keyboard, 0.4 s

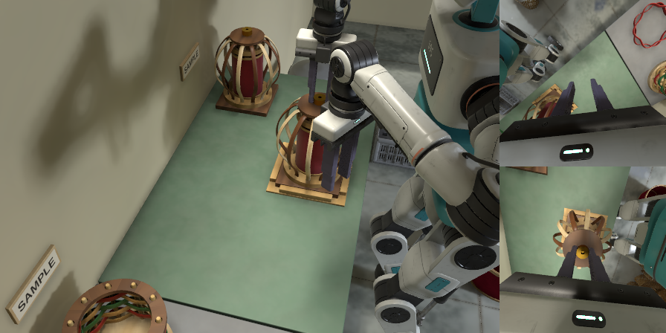R 167 702 1006, 0 100 0, 97 0 -25, 29. L 166 681 704, 0 100 0, -72 0 -70, 40. Base. Camera 958, 0 68 73, 100 1 0

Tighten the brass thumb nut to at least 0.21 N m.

R> z17
